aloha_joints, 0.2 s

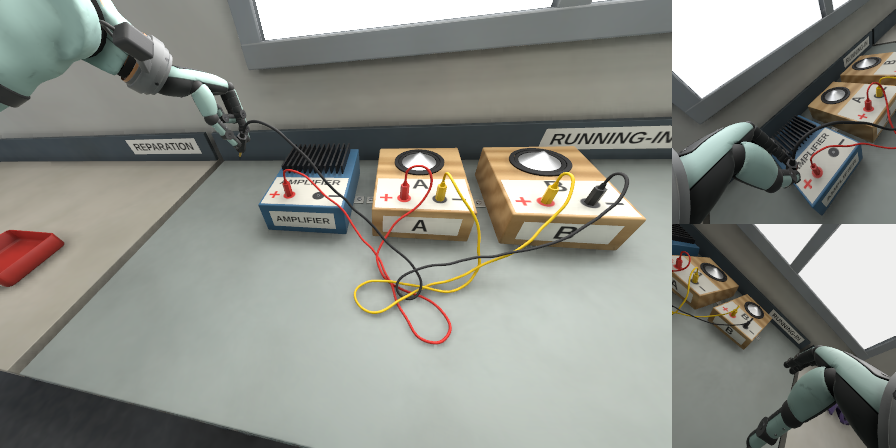R joints 22 107 48 111 145 -121 78, 430 -360 260, 0 0 -100, 100 0 0, 81, tips 13 -10 103, 18 89 104, 3 90 105. L joints 121 101 -76 102 132 -81 54, 556 312 206, -3 -28 -96, -99 11 0, 2, tips 12 -29 105, 13 -49 106, 6 -38 53. Torso joints 101. Base. Head 20 25. Camera 255 31 359, 66 31 -68, 32 -94 -11
[2.117, 1.757, -1.321, 1.783, 2.309, -1.409, 0.950, 0.02, 0.012, -0.029, 0.105, 0.013, -0.049, 0.106, 0.006, -0.038, 0.053, 0.376, 1.869, 0.837, 1.933, 2.522, -2.109, 1.369, 1.00, 0.013, -0.010, 0.103, 0.018, 0.089, 0.104, 0.003, 0.090, 0.105, 0.101, 0.000, 0.000, 0.000, 0.348, 0.439]

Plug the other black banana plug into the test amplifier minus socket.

[2.131, 1.708, -1.404, 1.745, 2.373, -1.235, 0.903, 0.00, 0.014, -0.048, 0.098, 0.017, -0.030, 0.099, 0.006, -0.038, 0.053, 0.377, 1.870, 0.838, 1.932, 2.524, -2.111, 1.370, 1.00, 0.013, -0.010, 0.103, 0.018, 0.089, 0.104, 0.003, 0.090, 0.105, 0.101, 0.000, 0.000, 0.000, 0.347, 0.439]
